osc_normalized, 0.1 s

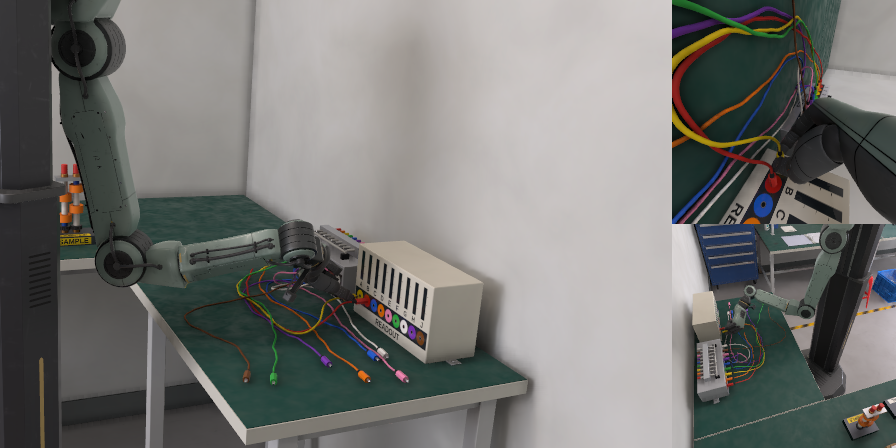R 510 -332 51, 69 -44 -58, 45 88 -13, 0, tips 19 43 149, 22 70 150, 9 55 75, -14 52 67. Base. Camera -918 -1265 663, 80 54 -26, 58 -81 8

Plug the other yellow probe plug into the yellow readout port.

[0.011, -0.003, -0.001, 0.000, 0.000, 0.000, 1.00, 0.000, 0.000, 0.000, 0.000, 0.000, 0.000, 0.000, 0.000, 0.000, 0.000, 0.000, 0.000, 0.000, 0.000, 0.000]
